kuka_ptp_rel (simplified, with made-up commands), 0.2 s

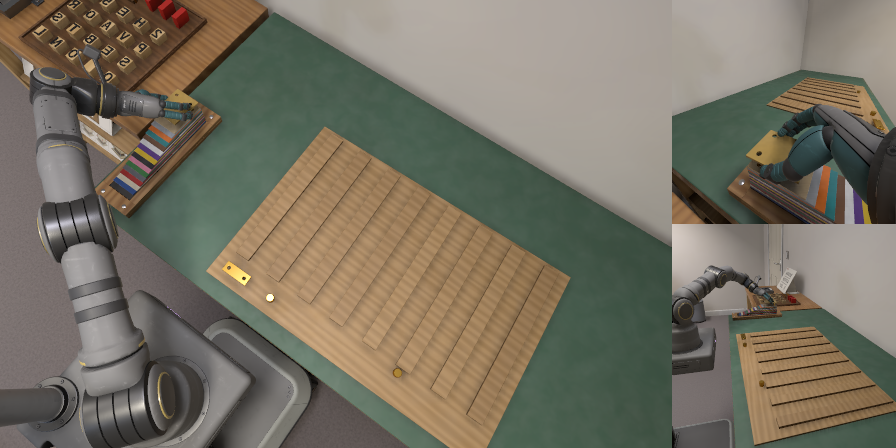R joints -50 63 18 45 108 -96 -15, 505 366 946, 69 0 -73, 11 -99 11, 49, tips 12 7 104, 18 65 106, 3 73 106. Torso joints 511. Base. Camera 245 -198 1702, 30 17 -94, 58 -81 4

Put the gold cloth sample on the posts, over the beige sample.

PTP_REL {A1 0.02, A2 0.13, A3 -0.01, A4 0.02, A5 -0.02, A6 0.09, A7 0.12}
GRIP(34.0)
